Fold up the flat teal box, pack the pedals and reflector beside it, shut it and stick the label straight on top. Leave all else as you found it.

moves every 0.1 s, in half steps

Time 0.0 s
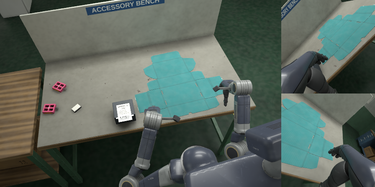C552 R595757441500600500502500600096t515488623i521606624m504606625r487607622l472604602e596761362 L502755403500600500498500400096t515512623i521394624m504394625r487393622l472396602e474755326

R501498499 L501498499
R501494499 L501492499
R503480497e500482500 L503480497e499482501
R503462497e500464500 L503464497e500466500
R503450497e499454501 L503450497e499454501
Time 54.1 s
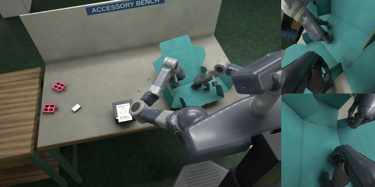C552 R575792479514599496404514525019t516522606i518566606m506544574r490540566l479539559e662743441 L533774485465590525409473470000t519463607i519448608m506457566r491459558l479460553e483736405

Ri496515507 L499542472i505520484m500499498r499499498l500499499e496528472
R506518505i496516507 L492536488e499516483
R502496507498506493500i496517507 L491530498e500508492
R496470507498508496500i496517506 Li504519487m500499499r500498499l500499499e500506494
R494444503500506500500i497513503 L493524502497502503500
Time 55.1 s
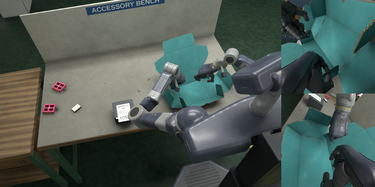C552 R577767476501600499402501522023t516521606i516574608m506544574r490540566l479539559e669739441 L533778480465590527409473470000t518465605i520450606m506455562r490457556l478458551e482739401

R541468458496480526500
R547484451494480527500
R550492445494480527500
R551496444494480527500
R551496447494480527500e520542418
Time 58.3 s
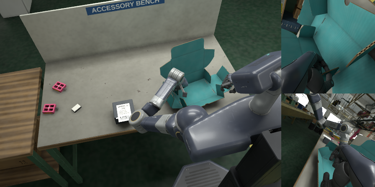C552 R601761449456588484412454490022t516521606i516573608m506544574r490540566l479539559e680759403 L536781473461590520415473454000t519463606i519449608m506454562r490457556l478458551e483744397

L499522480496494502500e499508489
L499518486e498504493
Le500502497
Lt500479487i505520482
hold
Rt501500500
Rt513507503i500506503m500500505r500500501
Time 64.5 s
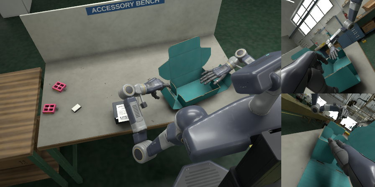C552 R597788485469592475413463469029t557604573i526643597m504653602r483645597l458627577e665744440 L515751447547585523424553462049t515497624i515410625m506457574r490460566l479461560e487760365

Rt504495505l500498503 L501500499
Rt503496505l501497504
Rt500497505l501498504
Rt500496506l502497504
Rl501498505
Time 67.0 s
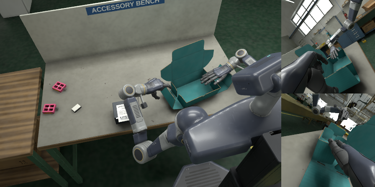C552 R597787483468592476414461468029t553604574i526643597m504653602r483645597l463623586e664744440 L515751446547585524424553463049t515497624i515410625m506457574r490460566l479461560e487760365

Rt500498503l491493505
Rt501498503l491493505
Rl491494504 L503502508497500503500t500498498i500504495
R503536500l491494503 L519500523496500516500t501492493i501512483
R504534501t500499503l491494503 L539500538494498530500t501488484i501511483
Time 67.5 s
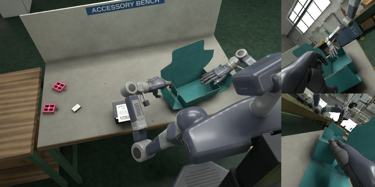C552 R597787483468592476414461467029t553604575i526643597m504653602r483645597l460622587e665744439 L516751448543587523421549462042t516494623i515416620m506457574r490460566l479461560e486758367

R504530501l492495502 L547500543492496536500t500490484i501509487
R504528501t498499502l492496501 L547500543493494537500t500491488i501509496
R504526501l493497500 L546502542495494536500t501490495i501510499
Rl494497499 L544502540495496536500t501489498i501510500e473452559
R501526501t499500501l495498499 L544502540493496534500t501490500i500505500e478444569
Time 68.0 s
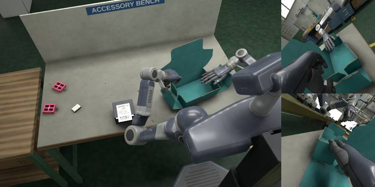C552 R597787484469592476413462468029t552604575i526643597m504653602r483645597l456623585e665744439 L529752459506598517411513456015t517475606i517433608m506457574r490460566l479461560e478748381

Rt501500501l495498499 L544502540493496534500t500499500i500501500
Rt501499501l498498500 L540504536496496534500t500500499i501505498m500500498r500500498l500500499
Rt498500501l497497503 L534508528499496531500t500502500i500502500m500499500r499500500l501500500
R504518493l498496504 L524516522498494528500t500498500m500500501r499500500
Rl499497505 L514524518498494526500t500498500i500502500m500500501r500500501
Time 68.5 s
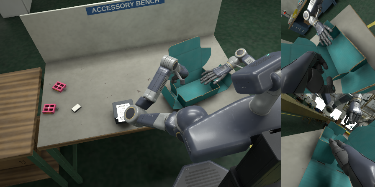C552 R597787484470592474412463469028t553605574i526643597m504653602r483645597l454624580e664744440 L536754467479597513413487452012t517474606i518436607m506456574r490460566l479461559e478735399

Rt498499502l499496506 L503532514501496523500t501490497i502509496m500500498r500499498l500500498
Rl500496506 L495536509501496520500t501498500i500499500m499500500r501500500l500500501
Rl501495507 L492538506502496518500t500500501m500500501l500500501
Rt500499502l501495507 L493540505501496517500r500500501l500500501
Rt501499502l502495507 L494540503501496514500e501502501
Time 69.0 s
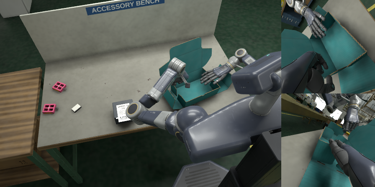C552 R597787484470592474413463469029t552604575i526643597m504653602r483645597l458624582e664744440 L534764470459590512420470448009t517470606i518436607m506457575r490460566l479461560e480734403

Rl502495507 L496538502502498510500
Rt499500501l501494507 L496536502
Rt498500501l500495506 L499536501
Rl499494506 L500534500t500496499i500503499m500500499l500500499
Rl498494506 L500532500t500496500i500504501l501500500
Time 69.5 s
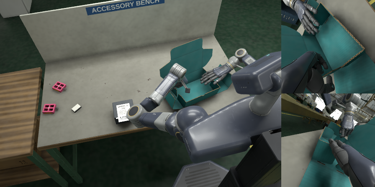C552 R597787484470592474413463469029t553605574i526643597m504653602r483645597l462623585e664744440 L534773470456589512421468448009t517470606i518436607m506457575r490460566l478461559e481737401

L500526500t500495500i500504501
Rl497496504 L500520500i500504501
L500514500i501505500m500500501
Rl496496504 L500510500t500499500i501506500
Lt500498500i501506500
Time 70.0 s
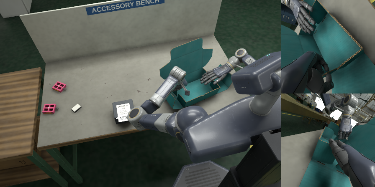C552 R597787484470592474413463469028t552605574i526643597m504653602r483645597l461622586e664744440 L534778470456589512421468448000t517465607i519444608m506457574r490460566l479461560e482740399

Lt500498500i500505500
Rl496496504 Lt500497500i500505499
Lt501497498i501505497m500500499
Lt502489493i503512492m500500497r500500498l500500498
Lt503481487i504518486r500500497l500500497
Lt503480486i505519484m500500497
Lt503479486i505521484m500500497r500500497l501500497
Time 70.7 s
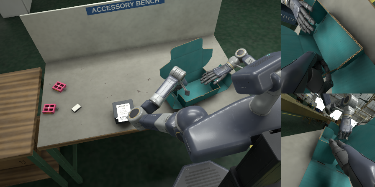C552 R597787484470592474413463469028t552605574i526643597m504653602r483645597l460622585e665744440 L534778470457589513421469448000t518463606i519447608m507457572r490460564l479461557e482740399

Lm500500497r500500497
Lm500500497l501499498
Rt499500501 L499502499m500500497r500500497l500500498
R501520499494502492500l497496505 L500506497
R501518499495502493500 L503512494m500500497r500499497l500500498
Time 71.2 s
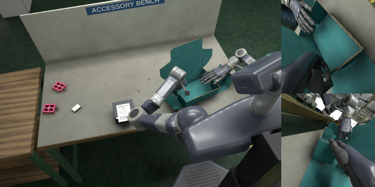C552 R597787484470592475413463468028t552605574i526643597m504653602r483645597l460623585e665744440 L534778470457589513420469448000t518463606i519447608m507457567r490460559l479461554e482740399

R501516499497502494500 L502514491
R500516500497502494500l497496504 L502516491m500500497r500499498l500499498
R500514500498502493500l498496503 L501518490
R499512499500500494500l499498502 L501518490
R497510500t500498503 Li504519486m500499499r499499499l500499499
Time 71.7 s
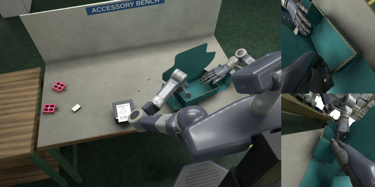C552 R597788484470592476412463469027t551606573i526643597m504653602r483645597l457618591e664744440 L536781468457589513420469448000t519463606i519448607m507457564r490459557l479460552e482742397

R496512504l502504496
R496512507t500498504
R497514506l502504496 Lr500498499l500499500
R497514506t499498504l501503496
R497514506l501503496
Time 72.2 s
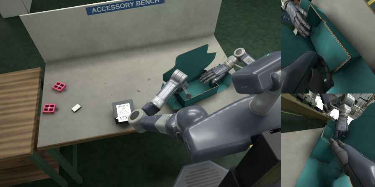C552 R596788486470592476412463469027t551606574i526643597m504653602r483645597l460621588e662743442 L536781468457589513420469448000t519463606i519448607m507456563r490457556l478458551e482743397

R499516501498500496500l500502496
R501518496494500495500t498498503
R503518494494500495500l499503495
R503520494494500495500t498499503
Rl499502495
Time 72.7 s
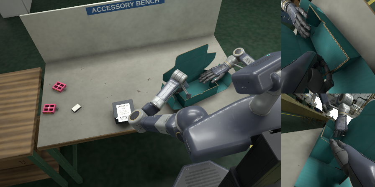C552 R596789487471592473412463470028t550605574i526643597m504653602r483645597l461622586e660742443 L536781468457589513420469448000t519463606i519448607m507456563r490457556l478458551e482743397

Rt499499504l498502495
Rl498502495
Rt499498504l498503494
Rl499503494
R500514497507502498500l499503494
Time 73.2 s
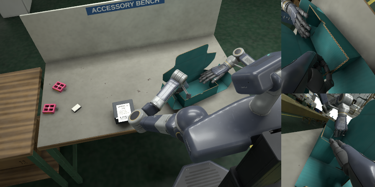C552 R596789487471591472412463470027t551606574i526643597m504653602r483645597l460624584e660742443 L536781468457589513420469448000t519463606i519448607m507456563r490457556l478458551e482743397

R497512500514502502500t501497504l499503493 Lt500479485m500499500
R499508501517500505500t502496504l499503494e518508486
R499508501520500505500l500501499e519506488
R499506501520500505500t501497504l500499501e516510482
R500506500519500506500t501498504
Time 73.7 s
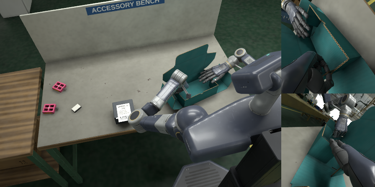C552 R595788489466593484414462466028t550605574i526643597m504653602r483645597l459626581e664743440 L536781468457589513420469448000t519463606i519448607m507455563r490457556l478458551e482743397

R499508499517500505500t500498504l501499502
R500508500514500502500t500498504l501498503
Rt501497504
Rl500499501
R501514493498500496500
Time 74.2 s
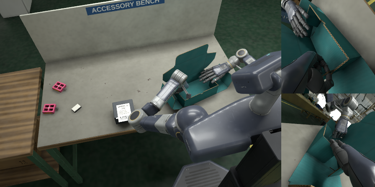C552 R595787490462592492415462463027t549606575i526643597m504653602r483645597l460623585e665745438 L536781468457589513420470448000t519463606i519448607m507455563r490457556l478458551e482743397

R502518491493500493500
R502518491491500492500l500499500
R502518491491500492500t503497503l500499501
R504520490493498493500
R504520490494498492500
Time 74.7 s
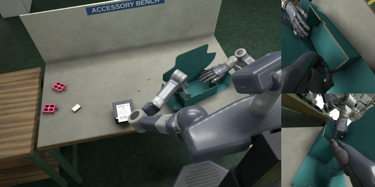C552 R595788488466592482414462467027t548606574i526643597m504653602r483645597l460623585e663744440 L536781468457589513420470448000t519463606i519448607m507455563r490457556l478458551e482743397

hold
R503516494501500496500
Rt502497504
hold
R501516496504500498500t501497504
R501514496510500501500
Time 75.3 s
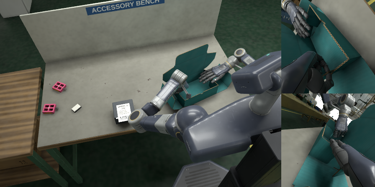C552 R596789488467592480413462468027t549606574i526643597m504653602r483645597l460623585e662743441 L536781468457589513420470448000t519463606i519448607m507455563r490457556l478458551e482743397

R500510497514500502500t500498504
R500508497516500504500 L497504500
R500508500516500504500t500498504 L496504502
R500506500517500505500
R499506499516500504500t502497504 L496502502
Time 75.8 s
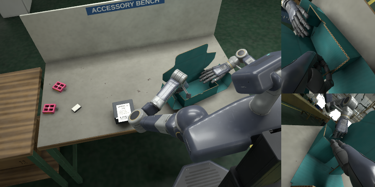C552 R595788489462592490415461464027t546606574i526643597m504653602r483645597l460623585e665745438 L536781468457589513420469448000t519463606i519448607m507455563r490457556l478458551e482742397

R500508497510500501500
hold
hold
R503514494498500496500t504497503 L496506499
R502516491491500492500
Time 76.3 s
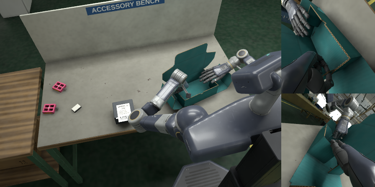C552 R595787489462592492415461463027t546606575i526643597m504653602r483645597l460623585e665746437 L536781468457589513420469448000t519463606i519448607m507455563r490457556l478458551e482742397

R504518490488498489500t505497503 L497508497
R504520490488498489500e495490512
R505520488488500492500 Lt499479484i504519487
R505522488487500491500t504497504
R505522488488498489500t505496504
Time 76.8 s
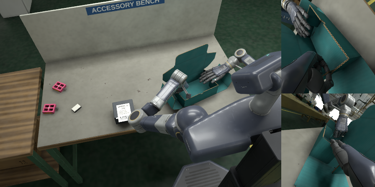C552 R596789487468592478413462469027t548607574i526643597m504653602r483645597l460623585e663743441 L536781468457589513420469448000t519463606i519448607m507455563r490457556l478458551e482743397

R505522488490498491500t505496504 Lt499484489i503515491
R504524490494500492500t505495503 L497504500t499494497i501506497
Rt505496503 L497502500t500501500i500499500
R504524493 Lt500502500i500498500
Rt505497504l499498503 L497500500t500503500i500497500
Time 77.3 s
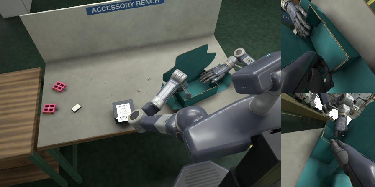C552 R596789487470592474412462470028t549605574i526643597m504653602r483645597l461624583e662742442 L536781467457589513421469448000t519465606i519447607m507455563r490457556l478458551e482743397

Rt504497504 L499498501t500504501i499496500
Rt502498503l499497504 L501496501t500506501i499492500m500501505r500502504l501502503
Rl498496505 Lt499502500m500502507r500501503l500501503
Rl498495505 Lm500502507r500502507l501502505
Lm499500506r500501504l500501503
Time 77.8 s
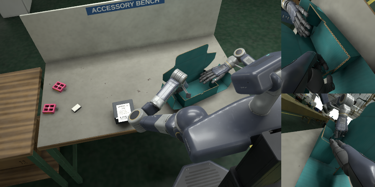C552 R596789487469592475412462470028t550605575i526643597m504653602r483645597l460624584e662743442 L535781468456589512421469448006t518469607i518438607m507457569r490458559l478460554e482742398

Lm499500505l500500502
Lr500500502l500500502
Lm500500502r500500502
Rl499497503 L500500497r500500502e496492502
Lr500500502l501500502e494492500
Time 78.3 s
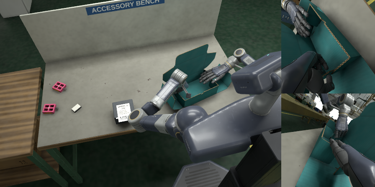C552 R596789487469592475412462470027t550606574i526643597m504653602r483645597l460622585e662743442 L535781467456589512421468448006t518469606i518438607m506457574r490459564l478460558e482742398

L500498497
Rl500497503
L500500500r500501501l500501501
Rl500497503
L501486501t499509500i499492500
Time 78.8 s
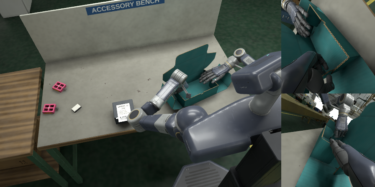C552 R596789486469592475412462470027t550606574i526643597m504653602r483645597l461621587e662743442 L535781467456589512421468448006t518469606i518437607m506457574r490460566l478461560e481741398

Rl499498503 L503458500498500496500t498516502i497483501
Rt503497504 L506434500499502486500t497517508i497480509
Rl499498503 L510422498500504476500t497514507
Rl499499502 L510420498499506469500i499493506
Rt504496503l499499501 L510420498498506466500t500505502
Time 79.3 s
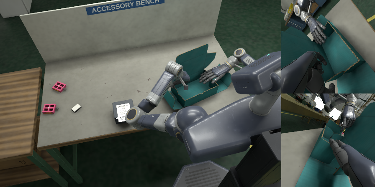C552 R596789486469592475413462469028t551605575i526643597m504653602r483645597l460623585e662742442 L538762467475596513414484451038t514489614i515416616m506457574r490460566l478461560e480738398

Rt505496503 L504428493498506466500t500505507i500494509
Rt505496503 L494440486500504465500t501506510i501497509e489508474
L481460477503502464500t500504508e488524451
Rt503497503l499499501 L465478468507502466500t502502504i500499502
Rt502497503 L453492460508502467500t501501501
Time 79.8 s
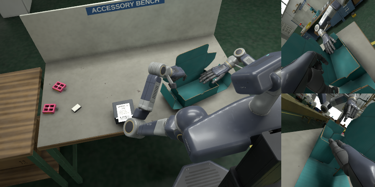C552 R596788487469592475413462469029t553604575i526643597m504653602r483645597l460622586e662742442 L534750461508598517413515454047t516495624i515411626m506457574r490460566l478461560e477743388

Rt501498503 L445502453508502467500t501502501
Rl499500500 L444506452507500466500t500502500
L444506452507500466500t499501500
Rt500498503l499499500 L444508452508502467500
Rl499499500 L444508452507502469500
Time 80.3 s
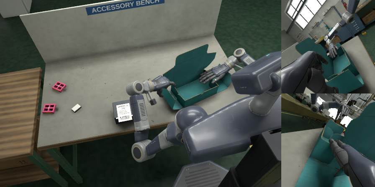C552 R596788487469592475412463469028t551605575i526643597m504653602r483645597l460624584e662742442 L521751449536590525421543457049t515497624i515410626m506457574r490460566l478461560e486759366

Rl499498501 L457506464504500474500e524520462
Rt501498503l499498501 L482504484
Rl500500499
Rt501498504l500501497 L503500500
hold
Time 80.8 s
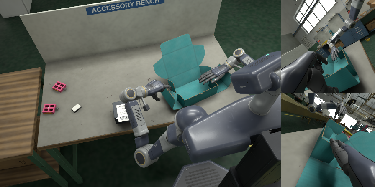C552 R596790486471592472412463471026t550607572i526643597m504653602r483645597l460620589e661742442 L515751444546585526426553458049t515497624i515410626m506457574r490460566l478461560e489762361

Rt500497505l500503497
Rt500496506
Rt501496506
Rt500496506l500502497
Rt500496507l500502497
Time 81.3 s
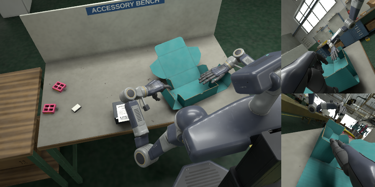C552 R596789486471591472412463471027t550606573i526643597m504653602r483645597l460622586e661742442 L515751444546585526426553458049t515497624i515410626m506457574r490460566l478461560e489761361

hold
Rt499496507l500502497 Li500499500
Rt500496507 Lt500502500i501496500m500500506r500500502
Rt500495507 Lt500507500i503491500m499492527r499500518l501502508
Lt500512499i505490499m498465546r498486543l500496531
Rt502495507l499502497 Lt500513499i505490499m498441543r496452553l496469547
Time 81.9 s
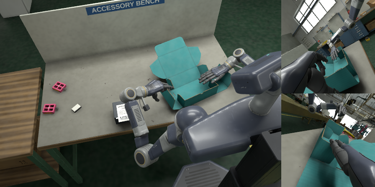C552 R596789486471591472412463471027t549606574i526643597m504653602r483645597l461622587e661742442 L515751444546585526426553458071t515506624i518400625m505440612r489457597l482462579e489761361

Rt501496507 Li502493499m499446524r498439537l491439536
Li502496499m500471505l491442514
Rt502495506 Lm500488500r501477500
Rt499496506 Lm500495500r500488498l501487494
Rt501495506 Lm500496500
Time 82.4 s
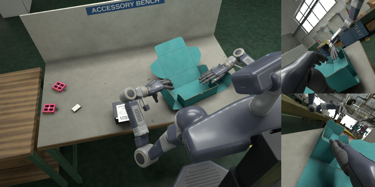C552 R596789486471591472412463471027t550606574i526643597m504653602r483645597l460622587e661742443 L515751444546585526426553458096t515512623i521398625m504395626r487398622l471403606e489761361

Rt504494506 Li500496499l501493496
Rt505494506 Lr500498500
L501502499501500499500t500490501i500503500m500505500r500506500l500505503
Rt503495506 L497512497504500496500t500483502i500513501m500512500r500513500l500511505
L496524496505500491500t500485501i500514501l500511505
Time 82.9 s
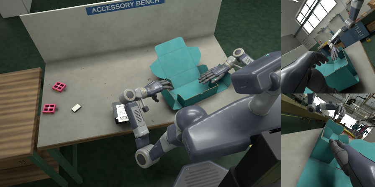C552 R596789486471591472412463471028t551605574i526643597m504653602r483645597l460622587e661742443 L515753444548583528428555459082t515500625i521405626m504401626r487403621l472407608e490762360

L494530495504500490500t500488500i500511500m500511500r500512500l500512502
Rt502495507 L493530493505500491500t500489500i500510500m500512500r500513500l500508501
Rt501496507 L494530495505500491500t500494500i500511500m500512500r500513500l500504500
L496530496505500491500t500494500i500504500m500511500r500505500l500502500
Rt499496506 L496528496505500491500i500504500m500505500r500504500
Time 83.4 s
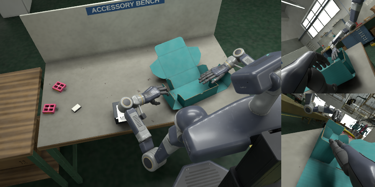C552 R596789486471591472412463471028t551605575i526643597m504653602r483645597l460622587e661742443 L513761443555577532433564462055t515488625i521418626m504418626r487418621l473417609e498767358

L497526497504500493500t500499500i500501500m500500499
L501526499504500493500t500491499i500507499m500502499
Rt501496506 L504526501503500494500t500501500i500501500m500501500
Rt501496506 L507524501503500497500t500491499i500505499m500504500
Rt500497506 L509522502503502497500t500503500i500498500m500501500
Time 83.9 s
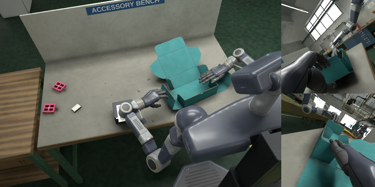C552 R596789486471591472412463471028t550605574i526643597m504653602r483645597l460622587e661742443 L513768443559573534437569464045t515482624i521423625m504421625r487420621l473418609e503770357

Rt500496506 L510522504503500497500
L513520506501500496500
L526520513501500496500
L540518518e516506501
L548510522
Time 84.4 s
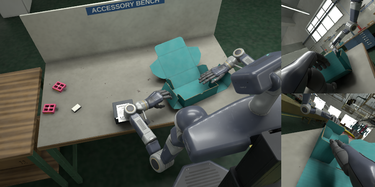C552 R596789486471591472412463471028t549605574i526643597m504653602r483645597l460622586e661742443 L520774446562570535439571465050t515486624i521421625m504421625r487420621l473418609e507771358

L549500523500500503500
L549494523499500504500
L549492523
Rt500497506l500501499 L551490522499500504500
L551492522496500507500m500500501l500501500
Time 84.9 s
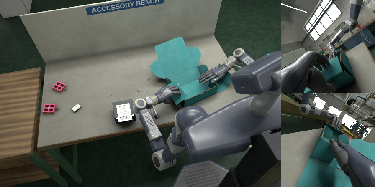C552 R596789486471591472412463471028t549606574i526643597m504653602r483645597l460622586e661742443 L532772452560572534437569464050t515486624i521421625m504421625r487420621l473418609e510772360

Rl500501498 L551494525493500510500
Rt499496506l500502497 L548496522491504516500t500499500m500499500r500503500l500503500e470488518
Rt500496506 L539502517488508525500t501492500i500503500m500501500r500506500l500505500
Rl500502498 L527510511486510528500t501491500i500504500
Rt502495506 L517514508484510526500m500503500
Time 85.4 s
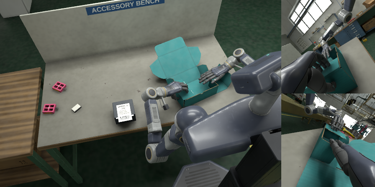C552 R596789486471591472412463471027t550606574i526643597m504653602r483645597l460622586e661742443 L542772457547585524424553462048t515483624i521421625m504419626r487425621l473423609e501769366

Rt501496506 L510516504487510523500i500504500m500505499r500502500l500502500
Rl499501498 L504520501487510518500i500505500m500506499r500501500l500502500
Rt502495506 L500522497486508512500t499496499i500506499l500502500
Rl500500499 L497522497486504509500r500501500
Rl500499501 L496524496486504506500t500496499i500504499m500503500r500501500
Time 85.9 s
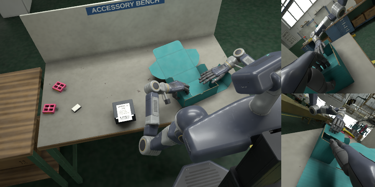C552 R596789486471591472412463471028t550605574i526643597m504653602r483645597l460624584e661742443 L543775457536593510415537463043t515479624i521422625m504421624r487424621l472425609e494763374

L493528496485504508500i500504500r500501500
L493534496482504508500r500501500
Rt502496506 L493538496482504508500r501501500
Rt501496506 L491542495481504509500t500499500r501501500
L491546495479504511500r500501500
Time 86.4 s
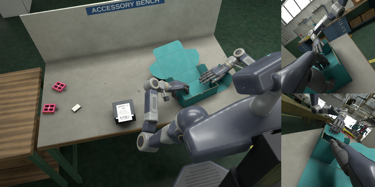C552 R597789486471591472412463471028t549606574i526643597m504653602r483645597l460623585e661742443 L542775457535594503414534462044t516476623i521418625m504415624r488418621l472425609e491761377

L491548495478506512500r500501501
Rt501496506 L491550495477506514500r500501501
Rt501496506 L491552495477504514500r500501501
L490552493477504514500r500501500
Rt501496506 L490554493475504515500r500501500l499500500
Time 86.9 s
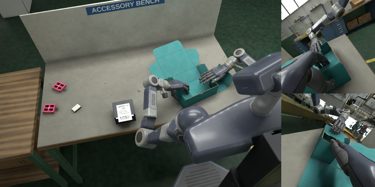C552 R597789486471591472412463471027t548606574i526643597m504653602r483645597l460623585e661742443 L542776457535593493412530463048t515476623i521415625m504410625r488412621l474423609e489758382

L490556493475504515500
L490558493475506515500l499501500e491486519
Lr499502501
L492558490481502518500r499502501
L492558490l498502501
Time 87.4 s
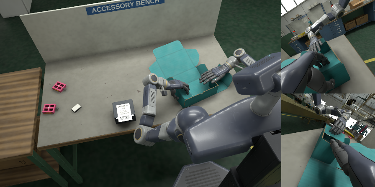C552 R597789486471591472412463471027t548606574i526643597m504653602r483645597l460623585e661742443 L541776457534593489412528463050t515476623i522414625m505408625r488410621l475421609e488756384

L492558490482502516500r499502501
hold
Ll498501500
Lr500502500
hold
Ll498502501
hold
L492556490
Rt502496505 Ll498501500
hold
hold
Ll498502501
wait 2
Ll498501500
